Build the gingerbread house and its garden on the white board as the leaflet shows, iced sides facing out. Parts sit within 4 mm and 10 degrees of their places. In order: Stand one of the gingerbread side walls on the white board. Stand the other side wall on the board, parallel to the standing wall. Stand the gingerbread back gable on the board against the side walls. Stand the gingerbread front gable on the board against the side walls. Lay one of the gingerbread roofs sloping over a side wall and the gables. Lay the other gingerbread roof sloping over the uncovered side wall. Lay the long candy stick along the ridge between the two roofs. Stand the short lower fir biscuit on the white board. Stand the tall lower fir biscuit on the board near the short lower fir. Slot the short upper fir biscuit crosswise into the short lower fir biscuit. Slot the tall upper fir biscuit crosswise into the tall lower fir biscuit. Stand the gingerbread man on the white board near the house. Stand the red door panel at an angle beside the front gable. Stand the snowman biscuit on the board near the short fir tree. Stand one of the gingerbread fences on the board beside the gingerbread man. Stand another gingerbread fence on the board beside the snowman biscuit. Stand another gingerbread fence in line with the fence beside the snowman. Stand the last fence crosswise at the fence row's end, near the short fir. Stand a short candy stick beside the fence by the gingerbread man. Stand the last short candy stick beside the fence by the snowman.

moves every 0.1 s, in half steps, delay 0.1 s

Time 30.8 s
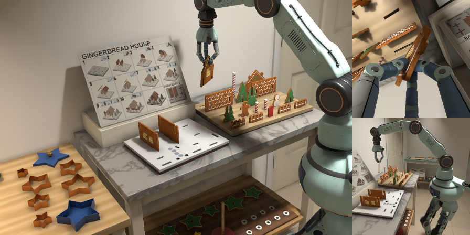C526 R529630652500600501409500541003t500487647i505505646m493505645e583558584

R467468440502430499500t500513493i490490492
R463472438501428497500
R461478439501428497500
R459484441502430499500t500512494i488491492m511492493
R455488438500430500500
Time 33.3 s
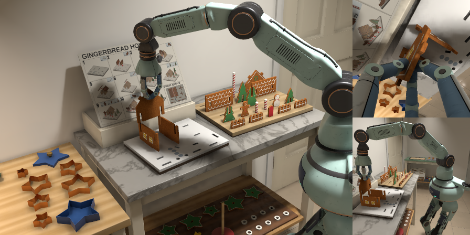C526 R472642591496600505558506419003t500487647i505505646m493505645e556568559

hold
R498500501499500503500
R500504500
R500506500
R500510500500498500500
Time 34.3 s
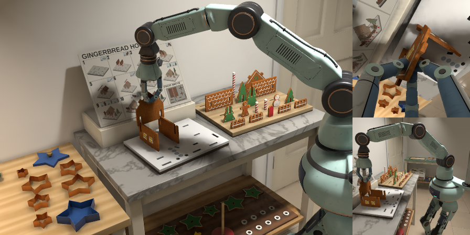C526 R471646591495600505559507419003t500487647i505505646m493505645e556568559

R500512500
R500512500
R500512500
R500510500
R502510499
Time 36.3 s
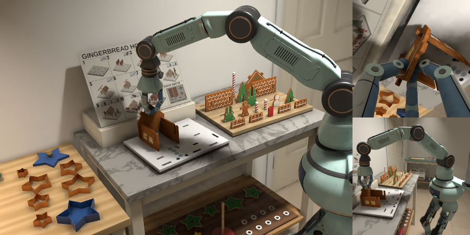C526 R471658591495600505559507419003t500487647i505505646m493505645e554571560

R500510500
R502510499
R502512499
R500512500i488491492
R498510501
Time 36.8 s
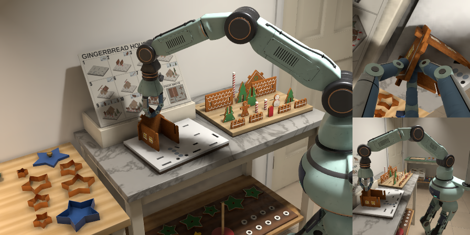C526 R472662591495600505559507419003t500487647i505505646m494505645e553572560

hold
R500500500
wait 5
Rt500510495i490492493m510493494
Rt500504498i496497497m504497498
Rt500499500i501500500m499500500
Rt500497500i502501500m498501500
Rt500496500i504502500m496502500
Rt500494499i509504500m493504500
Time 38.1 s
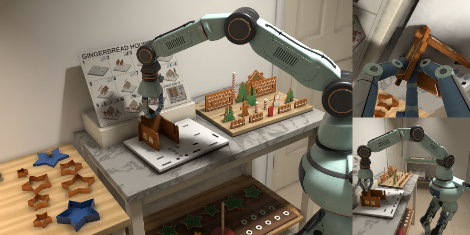C526 R471662591495600505559507419007t500485647i507506646m492506646e553572560

Ri509504500m493503500
Rt500499500m494502501
R500498500t500501500i503501500
R502484499
R503464498
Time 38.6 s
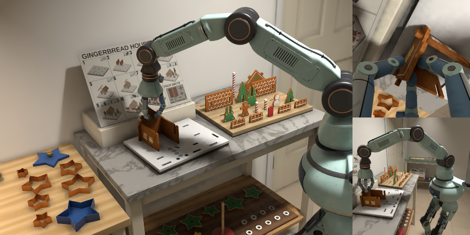C526 R471662591495600505559507419021t500480647i516510646m485509646e553572560

R506444498500502500500
R511430502
R530424519500508500500
R551430540497520499500t500497500i503501500m497502500
R574442563497536499500
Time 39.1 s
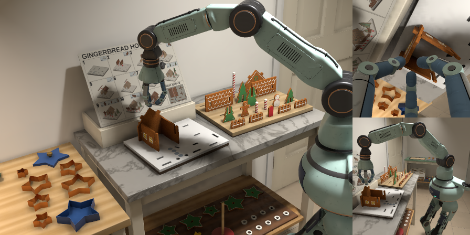C526 R475647592495600505556507418021t500481647i516510646m484509646e558565559

R589456577497552499500
R589472577497562499500
R583484572497568499500
R579490570497572499500
R575494567497570499500
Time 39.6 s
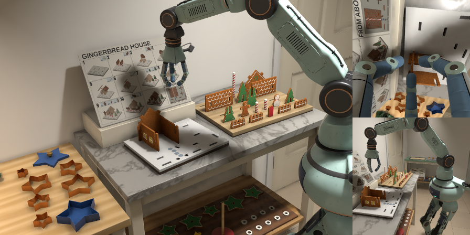C526 R497636612497600505510505401027t500478647i519511646m481511646e572554565

R575498567497570499500
R573500569498568501500
R573502569498570501500
R575504567498570501500
R575506567499570498500
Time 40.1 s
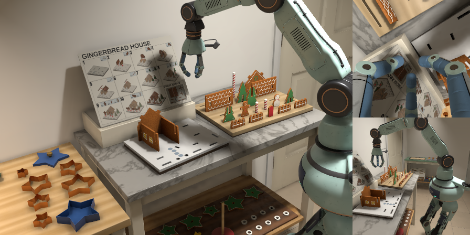C526 R517635630498600503446502416028t500478647i519511646m481511646e580551571

R576508569499570498500
R573510569498570501500
R575508570499570503500
R573508569500568500500
R575512567500570500500
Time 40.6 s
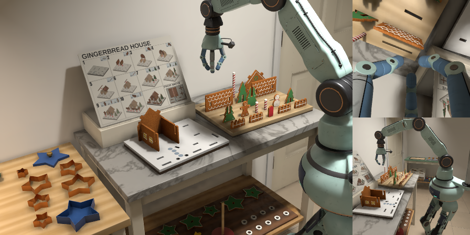C526 R537637650500600502406500467028t500478647i519511646m481511646e587552580

R575512567498570501500
R575512567498570501500
R575514570500570500500
R575516570501570502500
R576516569501570502500
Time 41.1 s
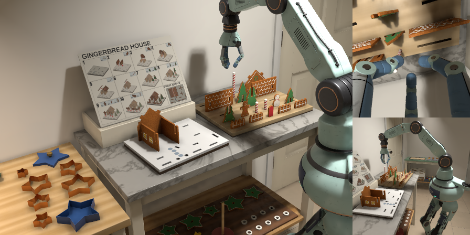C526 R557641669500600500405500533028t500478647i519511646m481511646e593558592

R580516571500570500500
R585520578498564501500
R591524583499554503500
R585528578501538502500
R570528564502522499500
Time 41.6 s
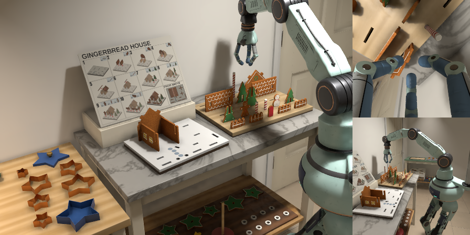C526 R580646690499600499441500581028t500478647i519511646m481511646e603570607

R543530541502510499500
R521530520
R507522507
hold
hold
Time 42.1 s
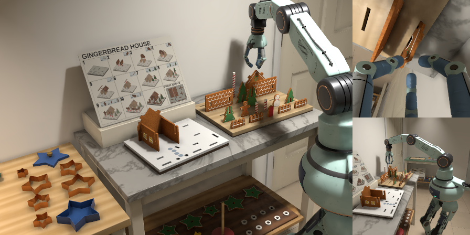C526 R590653700499600500450500587028t500478647i519511646m481511646e608581615

hold
R497520499
R497540499499502498500
R500546500
R500542500
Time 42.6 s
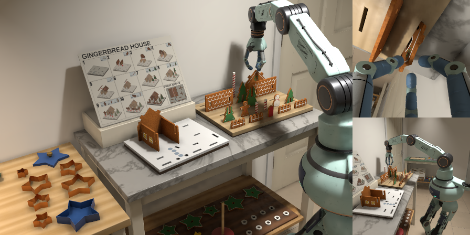C526 R590658700500600500451500587028t500478647i519511646m481511646e607582615

R500534500
R500526500t500505500i497498500m504498500
R500514500
Rt500505500i497498500m504498500
R500500500t500505500i496498500m504497500
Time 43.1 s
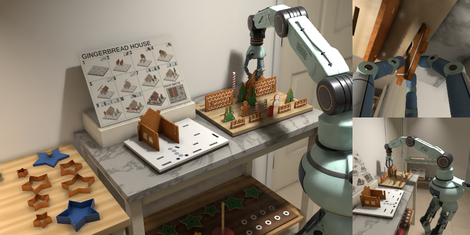C526 R590666700500600499451500587022t500481647i517510646m483510647e607584616

Rt500505500m504497500
Rt500505500i496498500m504497500
Rt500505500i496498500m504497500
Rt500500499m501500500
Rt500499499i496497500
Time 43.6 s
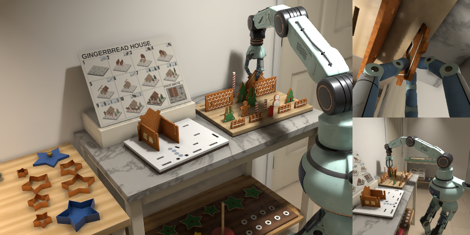C526 R590666700500600500451500587012t500487647i513508647m488507647e607584616

Ri496497500
Ri496497500
Rt500505498i496497497m505496497
Rt500509496i492495494m510493494
Rt500513494i489492492m514491492
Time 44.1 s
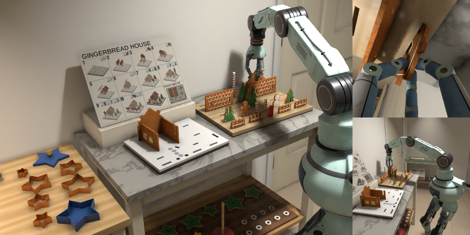C526 R590666700500600499451500587009t500485647i509506647m489507647e607584616

R500498500i491493494m511493494
R500484500i493493495m508493495
R500468500i493492495
R500450500m507492495
R498434497
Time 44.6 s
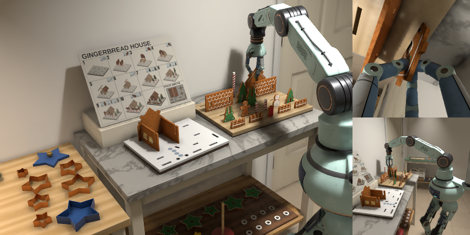C526 R590663700500600499451500587004t500487646i506506645m494506645e607583616

R493414478
R482402456498498501500
R465402434i494491495m506492495
R451416417497498499500
R438432406
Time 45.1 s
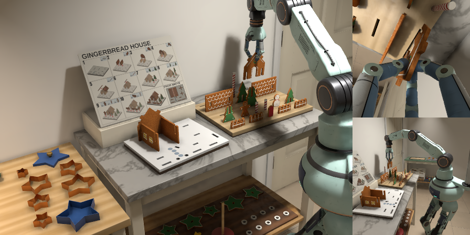C526 R586640691499600499450500587004t500487646i506505645m493505645e606569607

R429446403496498498500
R422460400
R418472401494498499500
R413480402496496501500i495491495m505491495
R412486403496496501500
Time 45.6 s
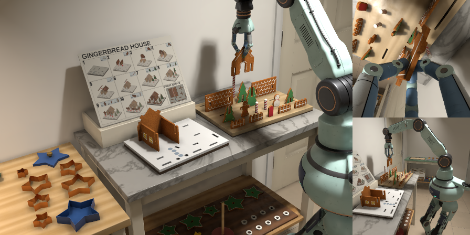C526 R567626665501600497449503586004t500487646i507505645m493505645e599551586

R413492404
R410498404496498498500
R410502404496496498500
R409506405
R411510408497498499500t500512494i496491496m504491496
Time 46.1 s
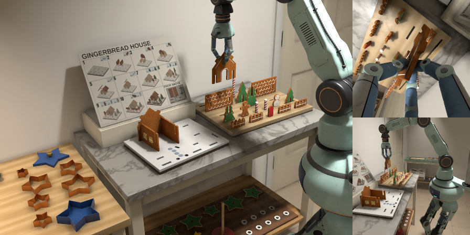C526 R544624638503600495446505584004t500487646i507505645m493505645e593544571

R410510407497496499500
R410514407
R407516406498498501500t500511495i490494494m510494494
R411518408497498499500
R411520408497496499500
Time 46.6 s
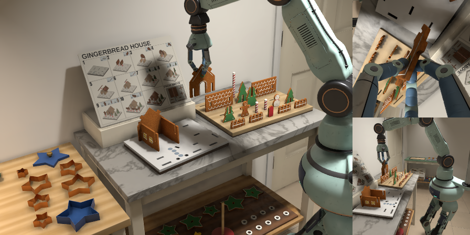C526 R519628611504600494444507583004t500487646i507505645m493505645e584545563

R410522407
R412522407498498501500
R416524409498498501500
R422526415
R436526427
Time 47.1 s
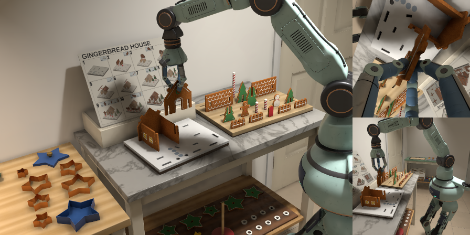C526 R496634585505600493442508581003t500487646i506505645m494505645e571552557

R456526446
R475526471
R489526488
R498516497
hold
